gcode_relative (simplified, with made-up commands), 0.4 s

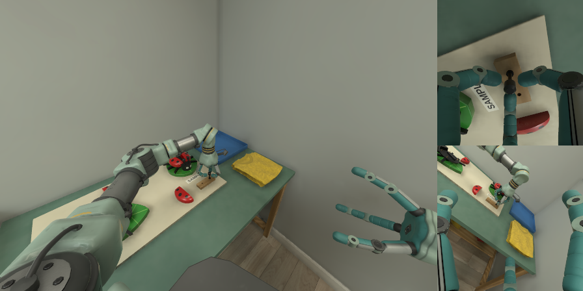R 426 -119 293, 23 97 -12, 96 -20 18, 142, tips 0 -82 147, 71 41 147, -71 41 147. L 579 346 53, 0 0 -100, -13 -99 0, 25, tips 0 20 133, 18 -10 133, -17 -10 133. Base. Camera 105 42 585, 75 40 -53, 47 -88 0

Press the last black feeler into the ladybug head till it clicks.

T2 G91 G1 X-0.1 Y0.9 Z-8.1 A0.3 B-0.3 C0.0 S10.4
T2 M100 (thumb) 0.0 -3.3 0.0
T2 M100 (index) -5.5 2.1 0.0
T2 M100 (middle) 5.6 3.3 0.1
